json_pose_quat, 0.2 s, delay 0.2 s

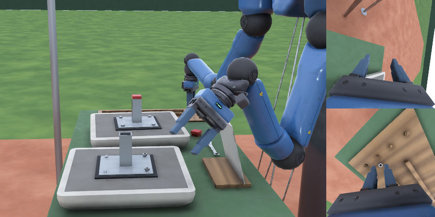R 140 -750 52, 0 0 -100, 62 79 0, 23. L 551 387 262, 72 26 -64, 69 -17 71, 60. Base. Camera 872 1318 587, -26 -93 -25, -96 27 1
{"right": {"position": [0.140, -0.750, 0.052], "rotation": [0.000, -0.327, -0.945, -0.001], "gripper": 0.023}, "left": {"position": [0.551, 0.387, 0.262], "rotation": [0.170, 0.658, 0.622, 0.389], "gripper": 0.060}, "base": [0.000, 0.000, 0.000]}

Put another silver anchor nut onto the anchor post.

{"right": {"position": [0.141, -0.750, 0.040]}, "left": {"position": [0.551, 0.387, 0.261]}}
